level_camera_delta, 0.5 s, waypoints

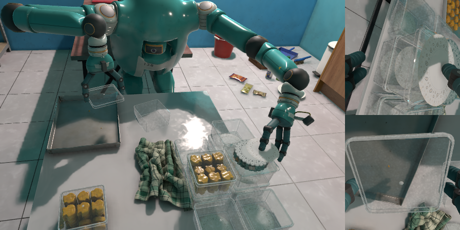R -207 512 752, 5 99 -9, 84 0 54, 108, tips 0 -64 145, 12 60 147, -12 60 147. L 330 524 519, -33 68 -65, -68 -65 -33, 98, tips 0 60 145, 12 -55 146, -12 -55 146. Camera 642, 4 62 79, 100 -7 0

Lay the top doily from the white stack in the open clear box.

R500500500500500500485t500520502i500485501m500485501 L505493502501500499495t500495501i500500500m500499500
